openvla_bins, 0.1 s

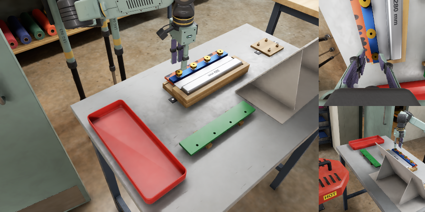R 73 -155 842, 1 68 73, 43 66 -62, 36. Base. Camera 603, -1 -69 -73

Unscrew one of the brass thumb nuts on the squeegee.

128 133 131 129 137 137 76 128 128 128
